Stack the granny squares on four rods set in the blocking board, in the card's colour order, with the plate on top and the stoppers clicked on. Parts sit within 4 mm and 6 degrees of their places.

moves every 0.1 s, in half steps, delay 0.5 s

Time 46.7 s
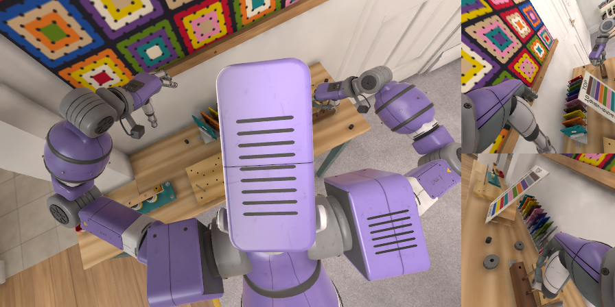C568 R549706367493600503406493534000t518535606i519554608m507544574r490540566e611665296 L433629335497598517460514410096t515512623i521394624m504394625r487393622e380634272

R498440500m500500497r500500497
R492426496t500507497i501493497m500500497r500501497
R470426484498496500500
R448434469496494500500m500500497r500501498
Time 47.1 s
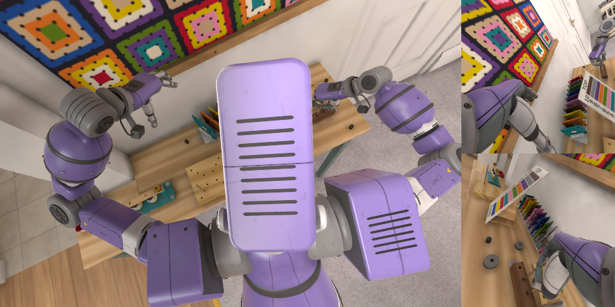C568 R549706367493600503406493534000t518537605i519554607m507544571r490540562e611665296 L433629335497598517460514410096t515512623i521394624m504394625r487393622e380634272

R429440459494492502500
R419446455494492504500t501508497m500500497r500501498
R419450455494492502500
R417450453494490502500t501508496m500501499r499501499
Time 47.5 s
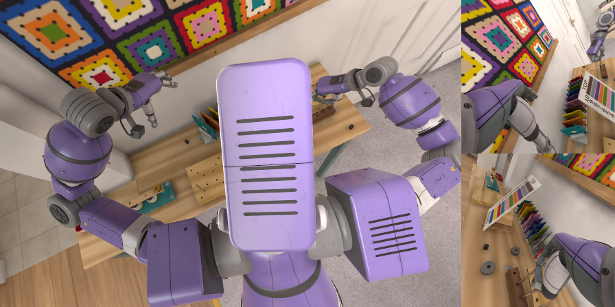C568 R547693367494600503406493534000t518537606i519553608m507544567r490541558e611661299 L433629335496598517460514410096t515512623i521394624m504394625r487393622e380634272

R417452453494490504500
R415452453494492504500
R415454457494492502500
R411454459494490504500
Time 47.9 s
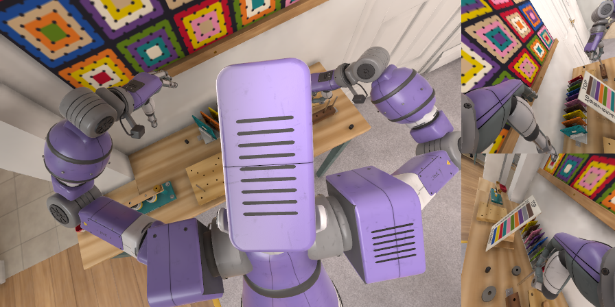C568 R530679356493600499404493528000t517537606i519553608m507544563r490542556e606662307 L433629335496598517460514410096t515512623i521394624m504394625r487393622e380634272

R408458467496492504500
R404462473498492506500
R400466479500492506500
R398468483502492506500
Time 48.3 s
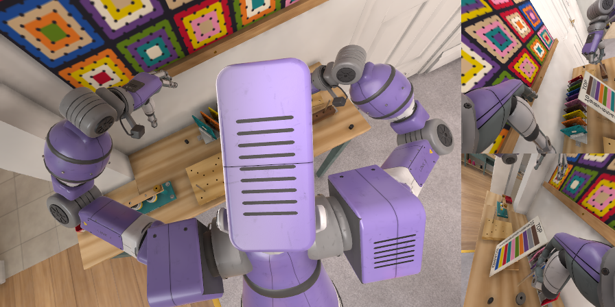C568 R512669346491599494403493522000t517537606i519553608m507545563r489543556e595663318 L433629335496598517460514410096t515512623i521394624m504394625r487393622e380634272

R398468485502492506500
R400474485502492506500
R406486481504490508500
R416500477504490508500
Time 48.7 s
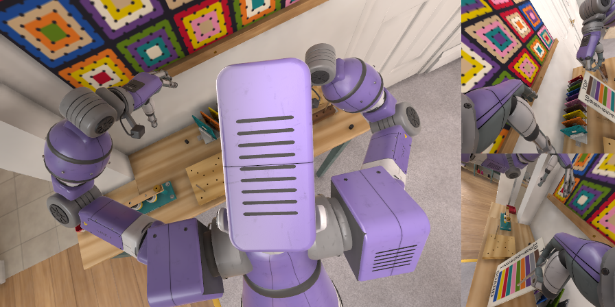C568 R494662341489599492402491517000t517537606i519553608m507545563r489543556e577661330 L433629335496598517460514410096t515512623i521394624m504394625r487393622e380634272

R436514475504490506500
R454524475506492502500
R462530475504494500500
R460534473504494500500
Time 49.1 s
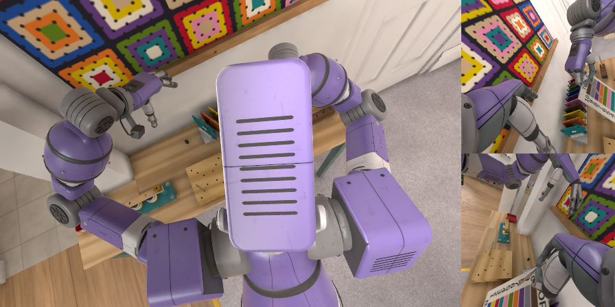C568 R470655337486599492401486510000t517537606i519553608m507545563r489543556e558658337 L433629335496598517460514410096t515512623i521394624m504394625r487393622e380634272

R448546471504492498500
R438560467504490494500
R432570463504490494500
R432574463504490494500
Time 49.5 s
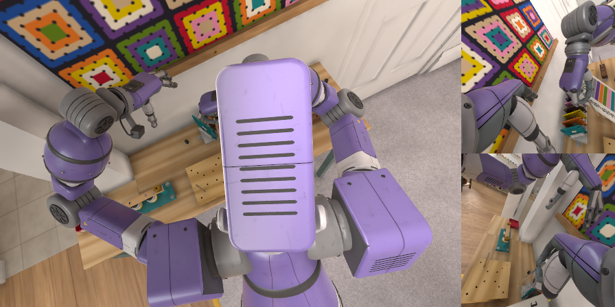C568 R460659332484599495401484503000t517537606i519553608m507545563r489543556e549660337 L433629335496598517460514410096t515512623i521394624m504394625r487393622e380634272

R434576463504490496500
R436580465506490496500
R442580469504492496500
R450580471504492496500
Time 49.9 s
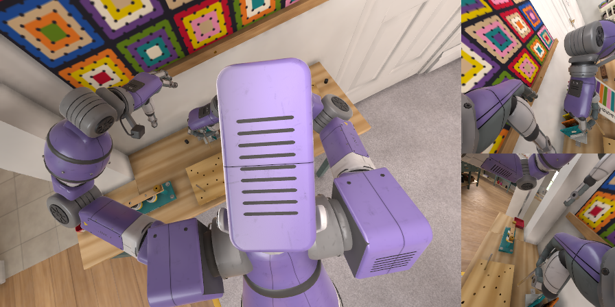C568 R448670326488599496401487497000t517537606i519553608m507545563r489543556e539665335 L433629335496598517460514410096t515512623i521394624m504394625r487393622e380634272

R468568482
R486550492502498500500
R496528498
hold
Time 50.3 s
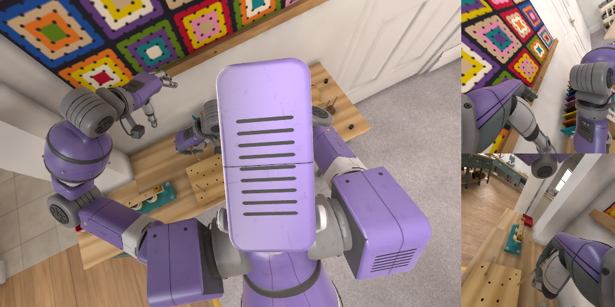C568 R433689317492600499401492488000t517537606i519553608m507545563r489543556e529671330 L433629335496598517460514410096t515512623i521394624m504394625r487393622e380634272

hold
hold
hold
R498500498t502507496i502493495r500501500
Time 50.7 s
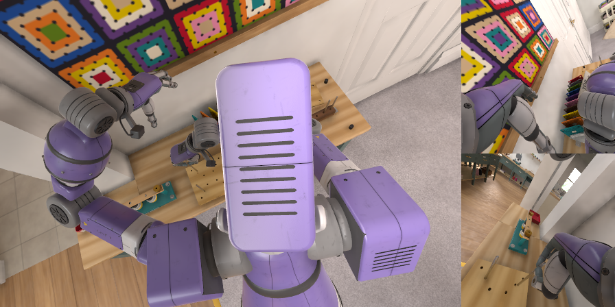C568 R429699315493600500401493486000t517537606i519553608m507545563r489543556e526675326 L433629335496598517460514410096t515512623i521394624m504394625r487393622e380634272

R496502496
hold
hold
hold
hold
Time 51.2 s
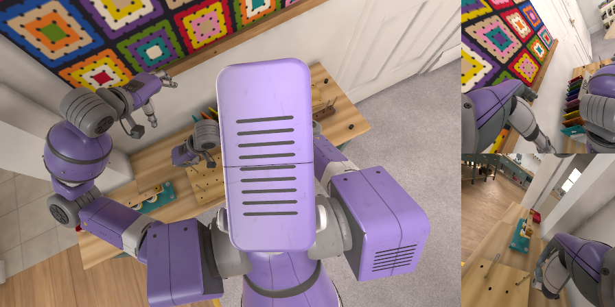C568 R428700315493600500401493486000t518537606i519553608m507545563r489543556e526675326 L433629335497598517460514410096t515512623i521394624m504394625r487393622e380634272

hold
R498500506
R498500512
hold
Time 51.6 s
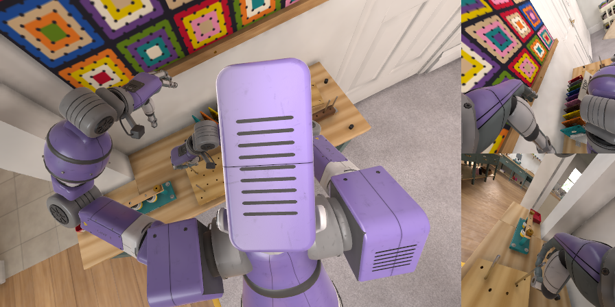C568 R428700314493600500401493486000t518537606i521553608m507545563r489543556e525675326 L433629335497598517460514410096t515512623i521394624m504394625r487393622e380634272

hold
R500500500
hold
hold
R498502502
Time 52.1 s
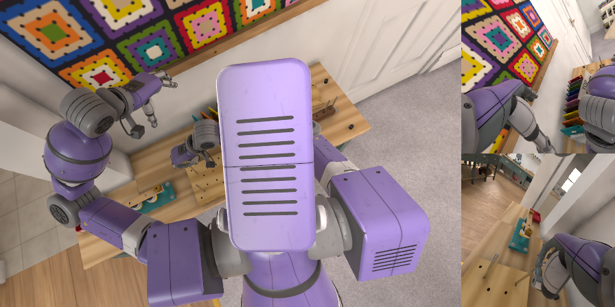C568 R428700316493600500401493486000t518537606i521553608m507545563r489543556e525675326 L433629335497598517460514410096t515512623i521394624m504394625r487393622e380634272

R498504502
R500506500
R500506500t502507497i499492495
R500504500
R500504500
R500506500
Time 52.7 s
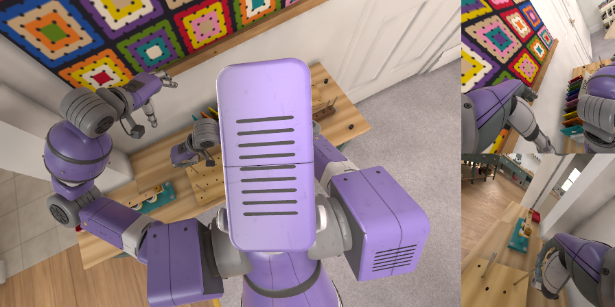C568 R427701316493600500401493486000t518537606i521553608m507545563r489543556e525675326 L433629335497598517460514410096t515512623i521394624m504394625r487393622e380634272

R500508500
R500510500
R500512500i501493496
R500514502
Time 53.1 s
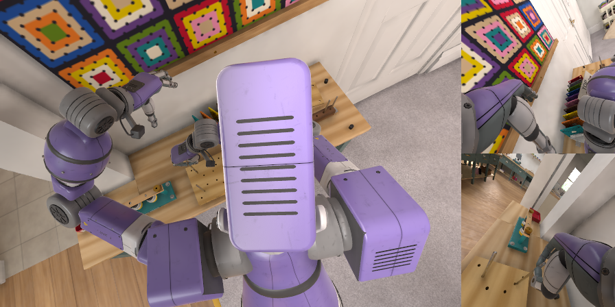C568 R427701316493600500401493486000t519537606i519553608m507545563r489543556e525675326 L433629335497598517460514410096t515512623i521394624m504394625r487393622e380634272

hold
R502510500
hold
hold
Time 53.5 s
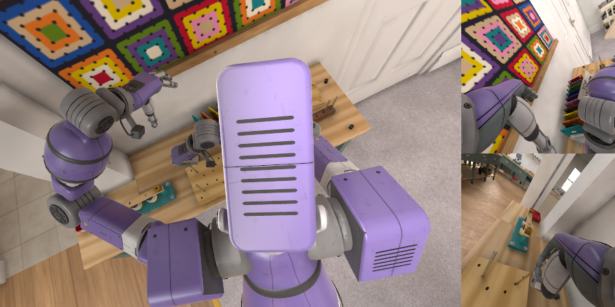C568 R427702316493600500401493486000t519537606i519553607m507545563r489543556e525676326 L433629335496598517460514410096t515512623i521394624m504394625r487393622e380634272

hold
hold
R500498502
R500488502
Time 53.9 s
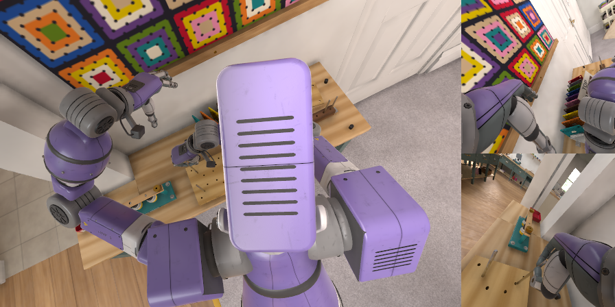C568 R427703316493600500401493486000t519537606i519553607m507545563r489543556e526676325 L433629335496598517460514410096t515512623i521394624m504394625r487393622e380634272

R500488500
hold
hold
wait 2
R502500498e504496504
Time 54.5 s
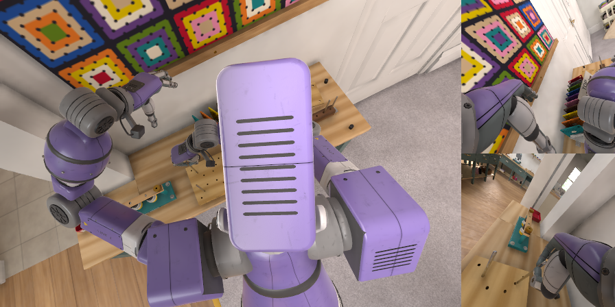C568 R427701316493600500401493486000t519537606i519553608m507545563r489543556e525675326 L433629335497598517460514410096t515512623i521394624m504394625r487393622e380634272

R506502496e506496504
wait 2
R500500500
Rt500508496
hold
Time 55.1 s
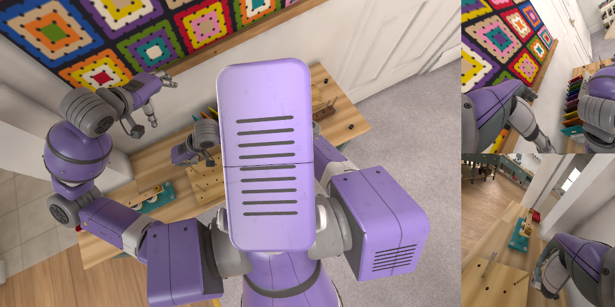C568 R428701316493600500401493486000t519537606i519553608m507545563r489543556e526675326 L433629335497598517460514410096t515512623i521394624m504394625r487393622e380634272

hold
hold
R502502500
R502504500
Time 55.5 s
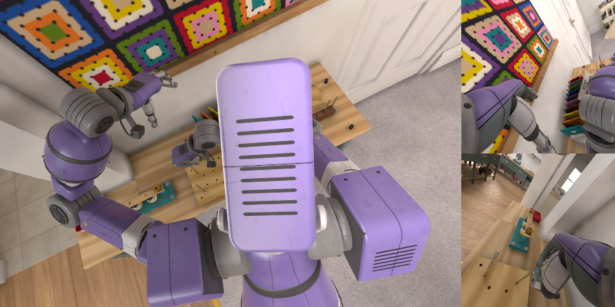C568 R428701316493600500401493486000t519537606i519553608m507545563r489543556e526675326 L433629335497598517460514410096t515512623i521394624m504394625r487393622e380634272

R500506500
R500506500
R500506500
R500506500
R500506500
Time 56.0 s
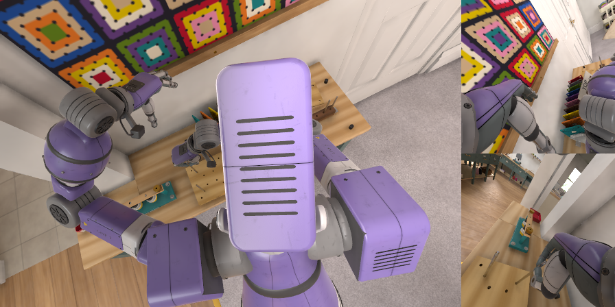C568 R428702316493600500401493486000t519537606i519553608m507545563r489543556e527675326 L433629335497598517460514410096t515512623i521394624m504394625r487393622e380634272

R500506500
R500508500
R500510500
R500510500
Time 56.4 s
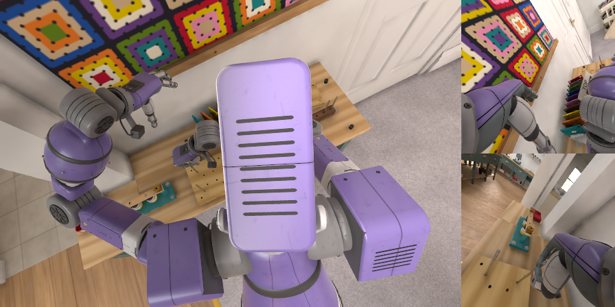C568 R428703316493600500401493486000t519537606i519553608m507545563r489543556e527675326 L433629335497598517460514410096t515512623i521394624m504394625r487393622e380634272

hold
hold
hold
hold
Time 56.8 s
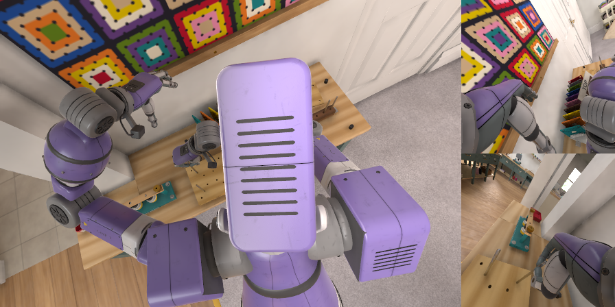C568 R428703316493600500401493486000t519537606i519553608m507545563r489543556e527676326 L433629335496598517460514410096t515512623i521394624m504394625r487393622e380634272

hold
R502512498t501512493i502490494
R502516498t502515491i503487492
R502520498
R502522498
R502524496
R502522498
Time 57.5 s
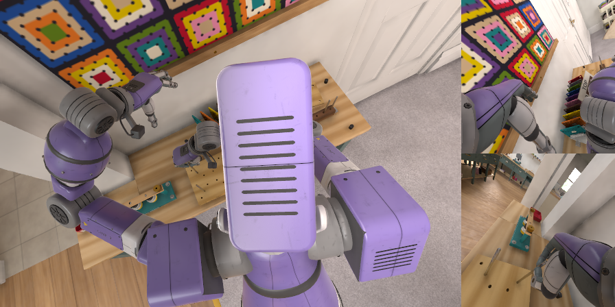C568 R428704316493600500401493486000t519537606i519553608m507545563r489543556e527676326 L433629335496598517460514410096t515512623i521394624m504394625r487393622e380634272

R502518500
hold
hold
hold
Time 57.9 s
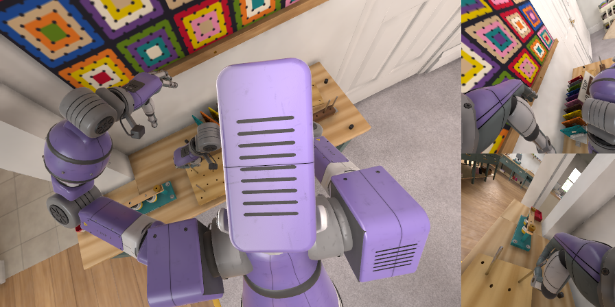C568 R428706315493600500401493486000t519537606i519553607m507545563r489543556e527677325 L433629335496598517460514410096t515512623i521394624m504394625r487393622e380634272

hold
R500500500500500500500
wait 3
R500500500
hold
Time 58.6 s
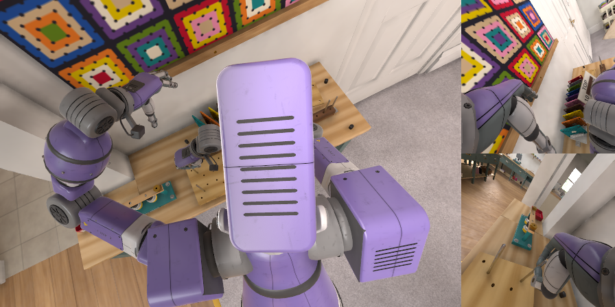C568 R428707315493600500401493486000t519537606i519553607m507545563r489543556e527678325 L433629335496598517460514410096t515512623i521394624m504394625r487393622e380634272

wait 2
Rt501511494i502490494
Rt500503498i500497498
Rt500499500i500501500
Rt500498500
Rt500498500i500502500
Rt500497500i499503500
Rt500494501i499508499m500499502r500499502
Ri499507500m500499506r501498506
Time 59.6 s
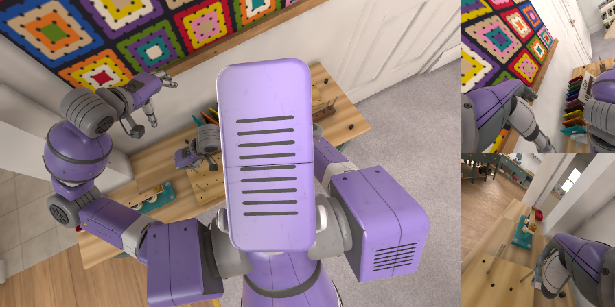C568 R428707315493600500401493486000t519535606i519554608m507545563r489543556e527678325 L433629335497598517460514410096t515512623i521394624m504394625r487393622e380634272

Rt499499500m500498507r501497506
Rm499499507r500498506
Rm499500505r500499505
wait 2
R500488500m500501501
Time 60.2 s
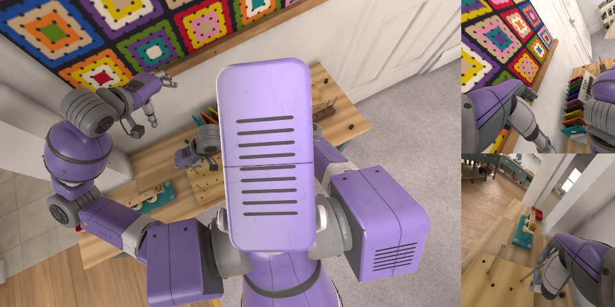C568 R428707315493600500401493486008t518530607i518562608m507544567r490542560e527678325 L433629335497598517460514410096t515512623i521394624m504394625r487393622e380634272

R502472500
R504450500
R510436502m500500501
R534432510500504498500
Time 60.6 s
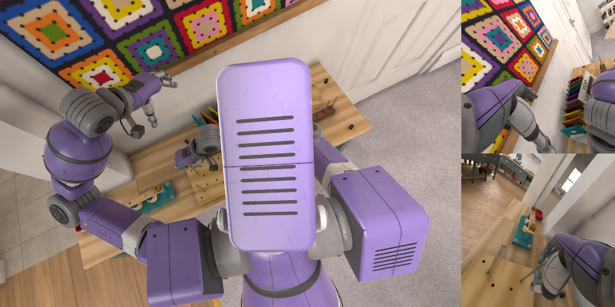C568 R428707315493600500401493486007t518532606i518563608m506543573r490540565e527678325 L433629335497598517460514410096t515512623i521394624m504394625r487393622e380634272

R562442521502508498500
R584452527502508500500
R594460527502510502500
R600462529504510502500
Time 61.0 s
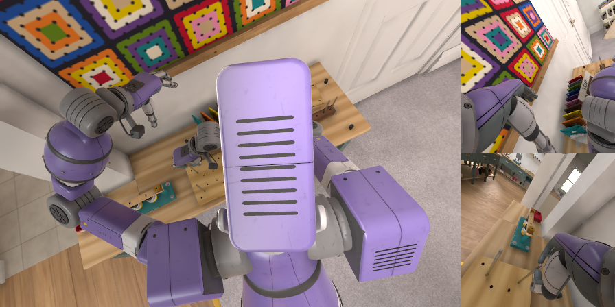C568 R429700315492600500401492486007t518532606i518563608m506544574r490540566e527674327 L433629335497598517460514410096t515512623i521394624m504394625r487393622e380634272

R598466529504510500500
R598468531502510500500
R600468531502510500500
R598470531502510500500
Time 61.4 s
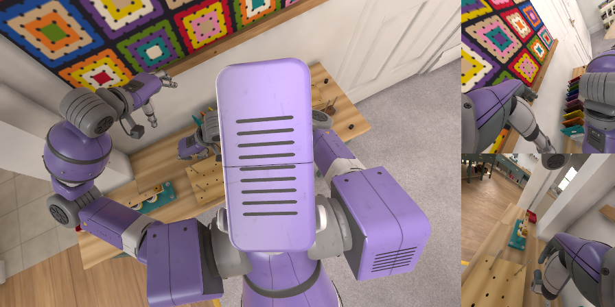C568 R446686320492600502401492492006t518532606i518563608m506543574r490540566e540671332 L433629335497598517460514410096t515512623i521394624m504394625r487393622e380634272

R602470533502512500500
R600474533502512500500
R600474537502512500500
R597478539502510500500
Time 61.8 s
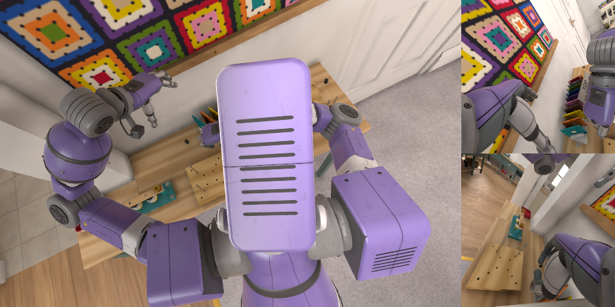C568 R464680326491599505400491499006t518532606i518563608m506543574r490540566e559669332 L433629335497598517460514410096t515512623i521394624m504394625r487393622e380634272

R597484541500510500500e593470455
R597494547500512500500e593470445
R591504549498512500500e577476445
R577512547498510500500
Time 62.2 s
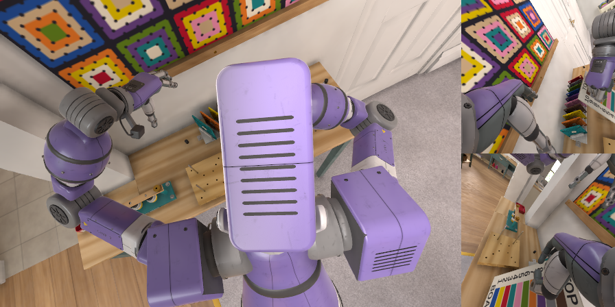C568 R488673334491599509401490508006t518532606i518563608m506543574r490540566e580664327 L433629335497598517460514410096t515512623i521394624m504394625r487393622e380634272

R565516541498508498500
R550514531498506498500
R544512527498504498500
R554518533498506500500
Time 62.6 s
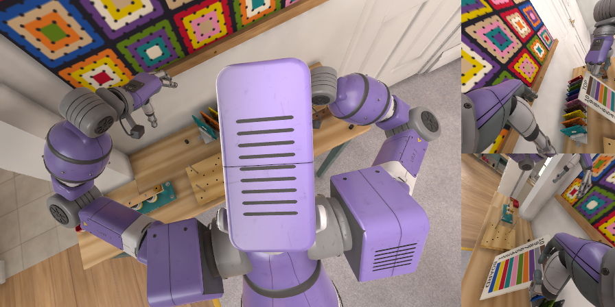C568 R506671342491599509402489515006t518532606i518563608m506543574r490540566e599659316 L433629335497598517460514410096t515512623i521394624m504394625r487393622e380634272

R569522543496508500500
R583526549496510498500
R587528551496510498500
R591532553496510498500
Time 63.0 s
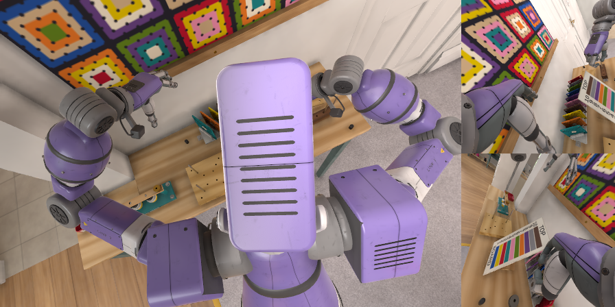C568 R520674351492599508403490521007t518532606i518563608m506543574r490540566e606656309 L433629335497598517460514410096t515512623i521394624m504394625r487393622e380634272

R589534551496510498500
R579540545496508498500
R562546537498506498500
R538548523
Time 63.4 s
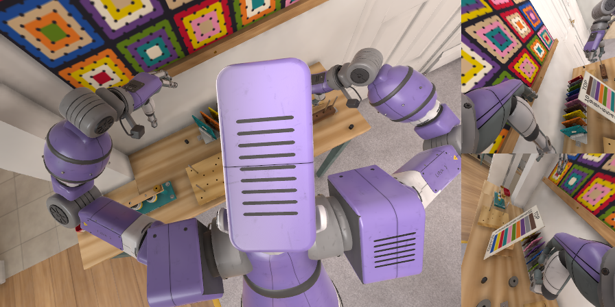C568 R534679359493600506404491526007t518532606i518563608m506543574r490540566e612653302 L433629335497598517460514410096t515512623i521394624m504394625r487393622e380634272

R514542508500502500500
R502526500
hold
hold
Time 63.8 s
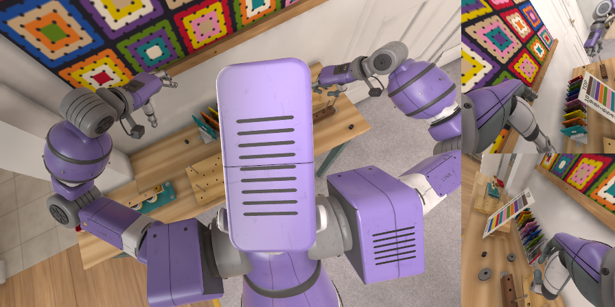C568 R552687369493600503406493533007t518532606i518563608m506543574r490540566e614653299 L433629335497598517460514410096t515512623i521394624m504394625r487393622e380634272

R500500500
hold
hold
R502518498
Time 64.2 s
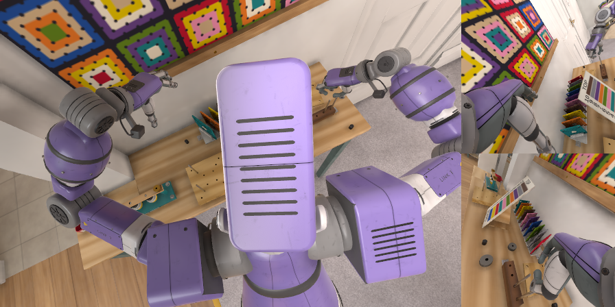C568 R555694371493600503406493534006t518532606i518563608m506543574r490540566e614655299 L433629335497598517460514410096t515512623i521394624m504394625r487393622e380634272

R502534498
R502544498
R502544498
R502540500e500506498
R500534500
R500520500
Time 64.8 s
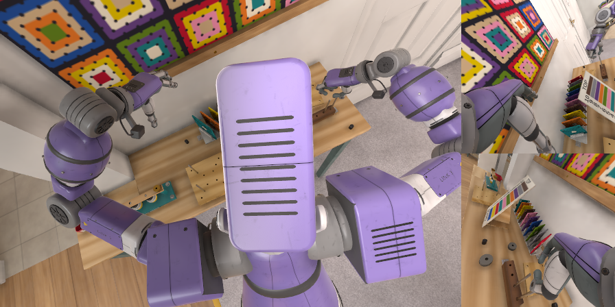C568 R555697371493600503406493534006t518532606i518563608m506543574r490540566e614656298 L433629335497598517460514410096t515512623i521394624m504394625r487393622e380634272

hold
hold
hold
Rt500504500i501495500
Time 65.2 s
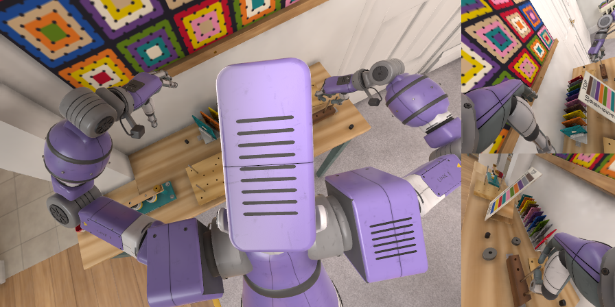C568 R555705371493600503406493534006t518532606i518563608m506543574r490540566e614658298 L433629335496598517460514410096t515512623i521394624m504394625r487393622e380635272

hold
Rt500504500i501495500
Ri500495500
Ri500495500
Rt500501500i500495499
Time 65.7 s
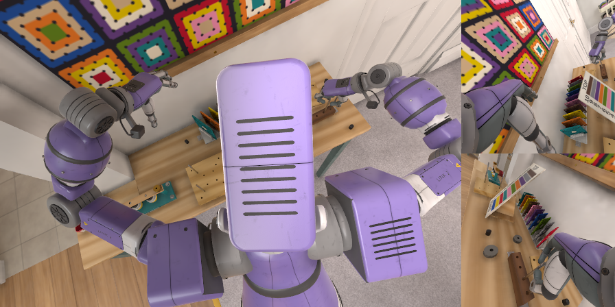C568 R555707371493600503406493534005t518532606i518562608m506543574r490540566e614658297 L433629335497598517460514410096t515512623i521394624m504394625r487393622e380635273

Rt500498500i500499499
Rt500501499i500497498m500500499
Rt501505497i501495497m500500497r500500497
Rt501507496i501493496
